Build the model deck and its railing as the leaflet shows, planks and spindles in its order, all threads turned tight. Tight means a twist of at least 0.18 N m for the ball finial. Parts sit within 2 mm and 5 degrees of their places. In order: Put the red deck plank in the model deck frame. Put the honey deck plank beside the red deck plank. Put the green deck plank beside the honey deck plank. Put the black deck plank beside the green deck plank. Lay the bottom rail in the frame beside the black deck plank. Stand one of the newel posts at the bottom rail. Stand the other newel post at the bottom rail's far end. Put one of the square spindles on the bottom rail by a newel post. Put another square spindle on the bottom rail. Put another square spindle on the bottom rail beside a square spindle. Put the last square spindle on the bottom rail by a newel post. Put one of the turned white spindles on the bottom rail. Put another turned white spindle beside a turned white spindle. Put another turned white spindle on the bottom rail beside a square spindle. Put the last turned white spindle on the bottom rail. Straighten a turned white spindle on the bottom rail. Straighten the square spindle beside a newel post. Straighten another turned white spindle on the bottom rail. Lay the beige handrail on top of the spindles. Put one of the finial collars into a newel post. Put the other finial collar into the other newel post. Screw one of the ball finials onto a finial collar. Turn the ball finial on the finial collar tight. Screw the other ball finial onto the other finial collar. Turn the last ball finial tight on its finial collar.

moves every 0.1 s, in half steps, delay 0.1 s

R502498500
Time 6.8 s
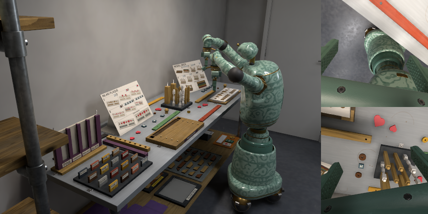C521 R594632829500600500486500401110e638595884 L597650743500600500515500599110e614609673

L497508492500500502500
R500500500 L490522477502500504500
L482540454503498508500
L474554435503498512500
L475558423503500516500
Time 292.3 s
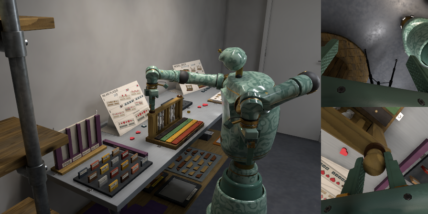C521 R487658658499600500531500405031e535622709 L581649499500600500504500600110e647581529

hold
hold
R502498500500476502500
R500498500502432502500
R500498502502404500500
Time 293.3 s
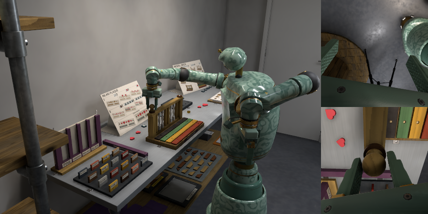C521 R487659658499600499598501480040e536618710 L581649499500600500504500600110e647581529

R500500500502394500500
R500500502502394500500
R502498500502392500500e502494502
R502498500500392500500
R500498502500392500500
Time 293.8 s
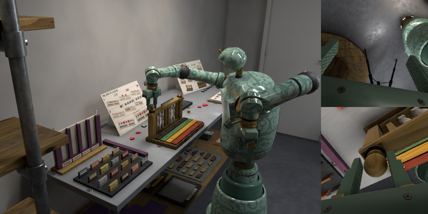C521 R487659658499600500568501573040e537614710 L581649499500600500504500600110e647581529

R500498500502392502500
R502500500502394502500
R500498500502392500500
R500500500502392500500
R500500500502392500500
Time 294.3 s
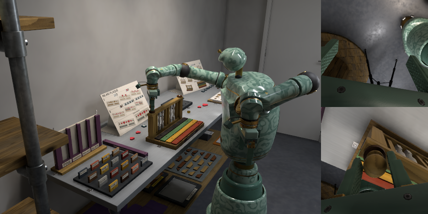C521 R487659658498600500473500596040e537610710 L581649499500600500504500600110e647581529

R500498500500392500500
R502498500500392500500
R500498500502392500500
R500500502502392500500
R502500500502392500500
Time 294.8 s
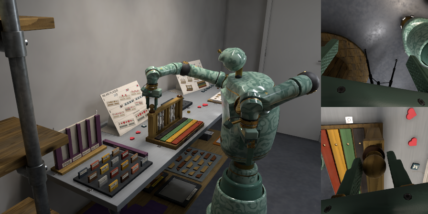C521 R487659658498600499403499526040e538608710 L581649499500600500504500600110e647581529

R502500500502394500500
R500498500502392500500
R500498500502392500500
R502498500500418500484
R502500500500460500500
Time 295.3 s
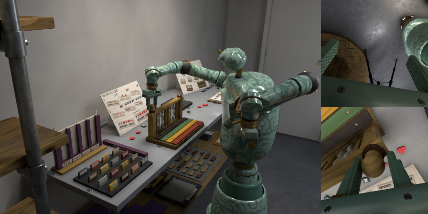C521 R487659658499600499428498430040e539605709 L581649499500600500504500600110e647581529

hold
hold
R500500502500526498500
R500500502500570498490e498510500
R502500500500598500500
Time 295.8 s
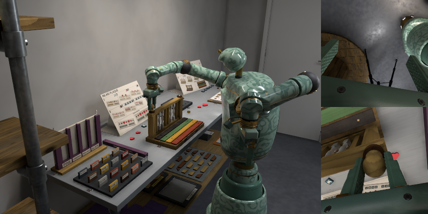C521 R487659658499600499436498423032e539605709 L581649499500600500504500600110e647581529

R502500500498606500500
R502500500498608500500
R500500500496608500500
R500500498496608500500
R502500500498608500500
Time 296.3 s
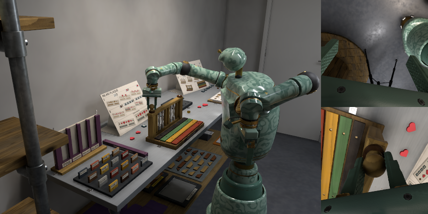C521 R487659658498600499401498511031e538607710 L581649499500600500504500600110e647581529

R502500500498608500500
R502500500496608500500
R500500498496608500500e496518502
R500500498496608500500
R502500498496608500500
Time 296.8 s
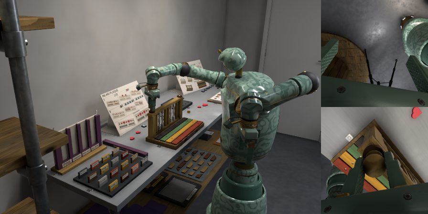C521 R486659658498600500458499591031e538610710 L581649499500600500504500600110e647581529

R502500498494608499500
R500500498494608499500
R500500498494608499500
R500500496496606502500
R500500498496606502500
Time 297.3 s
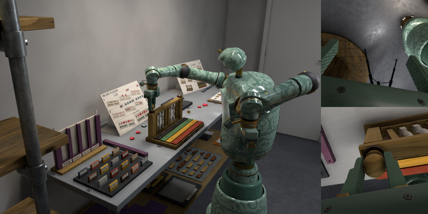C521 R487659658499600501557500582031e537613710 L581649499500600500504500600110e647581529

R498500498496608502500
R498500498496608504500
R498500498498610504500e496522502
R498500500498608504500
R498500500498608502500
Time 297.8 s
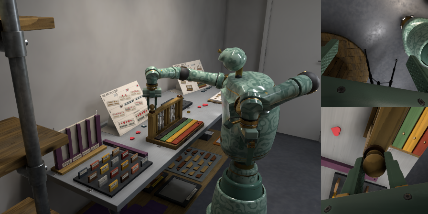C521 R487659658500600500600500494032e536617710 L581649499500600500504500600110e647581529

R498500500500606502500
R500500500500608502500
R500500500498608502500
R500500500498584502500
R500500500500540500500
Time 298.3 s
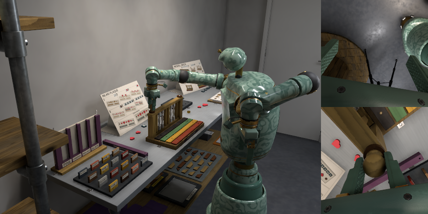C521 R487659658499600499547500412032e535621709 L581649499500600500504500600110e647581529

hold
hold
hold
R502500500500500500510
R502500500500500500508
hold
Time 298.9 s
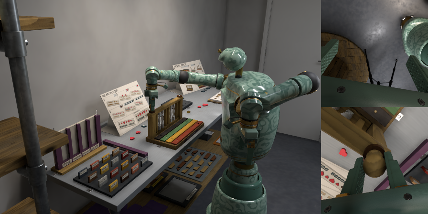C521 R487659658499600500530500405037e535622709 L581649499500600500504500600110e647581529

hold
R500500500500476500500
R500500500500432500500
R500498500500402500500
R502498502502392500500
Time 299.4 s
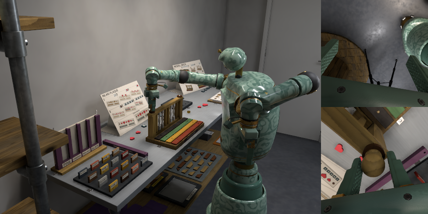C521 R487660658499600499552500415040e535621709 L581649499500600500504500600110e647581529

R502498502502392500500e502490502
R500498500502394500500
R500500500502394500500
R500500500502392500500
R502498500500392500500
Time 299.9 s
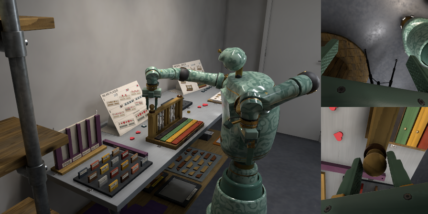C521 R487659658499600500600501500040e536617710 L581649499500600500504500600110e647581529

R502498500500394500500
R500498500502392500500
R500500500502392500500
R500498500500392502500
R502498502500394500500
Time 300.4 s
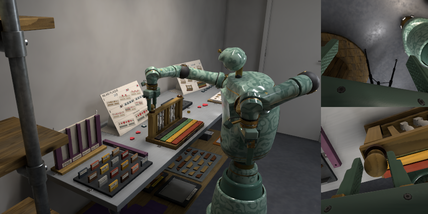C521 R487659658499600500551501586040e537613710 L581649499500600500504500600110e647581529

R502498502502394500500
R500500500502392502500
R500500498502392500500
R500498500502392500500
R502498500500392500500
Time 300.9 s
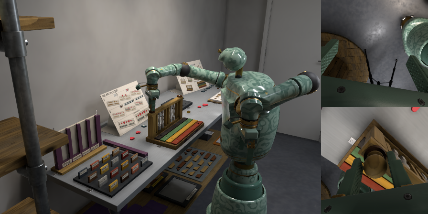C521 R487660658498600500453500588040e538609710 L581649499500600500504500600110e647581529

R502498500500392500500e500500502
R500498502502392500500
R500500502502394500500
R500500500502392500500
R502498500502392500500
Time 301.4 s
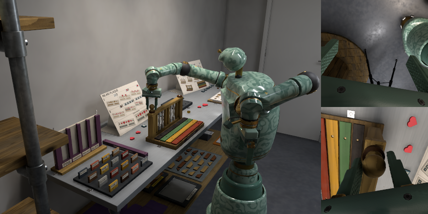C521 R487660658499600499400499506040e538608710 L581649499500600500504500600110e647581529

R500498500502392500500
R500500500500392500500
R500500500500416500484
R502498500500460500500
hold
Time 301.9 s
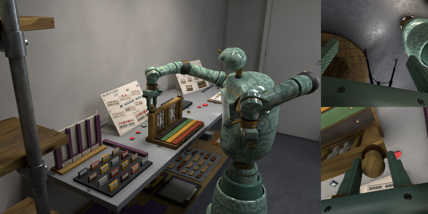C521 R486660658499600499438498421034e539606709 L581649499500600500504500600110e647581529

hold
R502498500500526500500
R500498500500570500500
R500498500498598500490
R502498500498606500500
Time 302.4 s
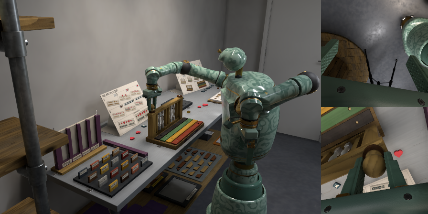C521 R487660658499600499424498435031e539606709 L581649499500600500504500600110e647581529

R502498500498608500500
R502498500498608500500
R502498500498608500500e496514502
R502498500498608500500
R502498500496608500500
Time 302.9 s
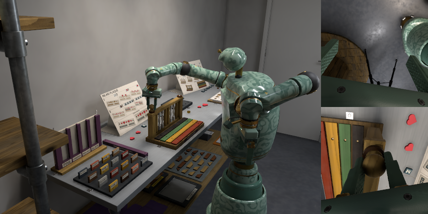C521 R486660658498600500405498531031e538608710 L581649499500600500504500600110e647581529

R502500498496608500500
R502500498496610498500
R502498498496608498500
R502498498496606500500
R502498498496608502500
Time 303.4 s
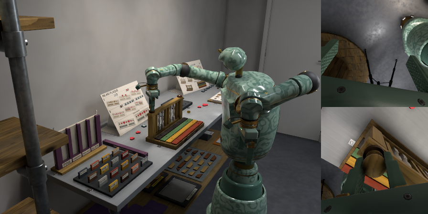C521 R487660658498600501468499595031e537610710 L581649499500600500504500600110e647581529

R500498498496608502500
R500498498496608502500
R500500500496608502500
R500500500496606502500
R498500500498606502500e498522504
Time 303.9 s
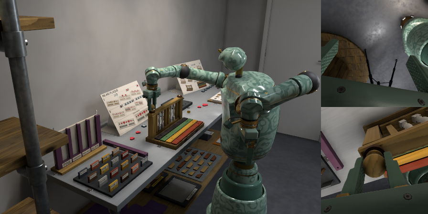C521 R487660658499600500572500569031e537613710 L581649499500600500504500600110e647581529

R498500500498608502500
R500500498498610502500
R500500500498608502500
R500500500498608502500
R500500500498608500500
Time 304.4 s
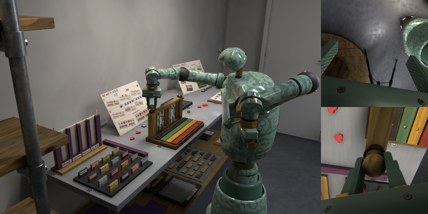C521 R487660658499600500597501474031e536618710 L581649499500600500504500600110e647581529

R500500500498608500500
R502500498498608500500
R502500498498582500500
R502500498498540500500
hold
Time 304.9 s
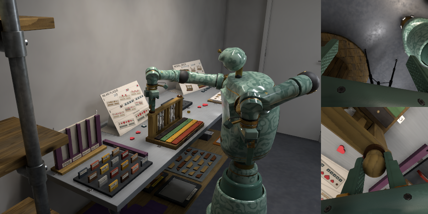C521 R487660658499600500535501406031e535621709 L581649499500600500504500600110e647581529

hold
hold
R500500500498500498510
R500500500498500498509
R502500498498500500500
hold
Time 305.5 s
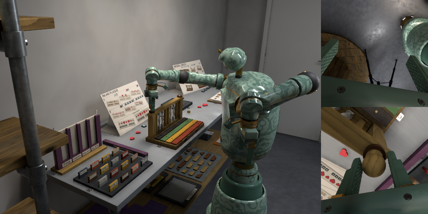C521 R487660658499600500530500405040e535622709 L581649499500600500504500600110e647581529

R500498502498476500500
R500498502500432500500
R500498500502402500500
R500500500502394500500
R500498500502394500500e502490500
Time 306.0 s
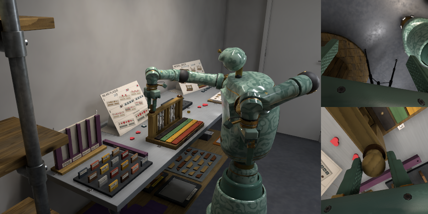C521 R487660658499600500568500427040e536620710 L581649499500600500504500600110e647581529

R502498502502392500500
R502498500500392500500
R500498500500392500500
R500500500502392500500
R500500500502394500500
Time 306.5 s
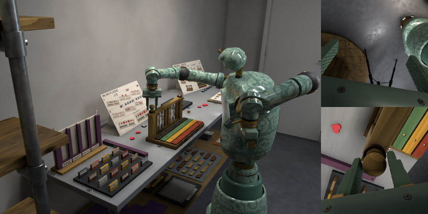C521 R487660658499600499598501521040e536616710 L581649499500600500504500600110e647581529

R500498500502392500500
R502498502500392502500
R502498500500392502500
R500500500502394500500
R500498500502392500500
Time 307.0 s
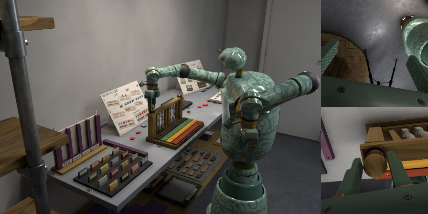C521 R487660658498600499533501594040e537612711 L581649499500600500504500600110e647581529

R500498500502392500500
R502498500502392500500
R502498500500392500500
R500500500500394500500
R500500502502392500500e500496498
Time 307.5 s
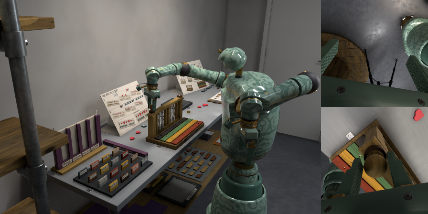C521 R487660658499600499436500577040e538609710 L581649499500600500504500600110e647581529

R500498500502392500500
R502498500502392500500
R502498500502392500500
R500498502500392500500
R500500500500394500500
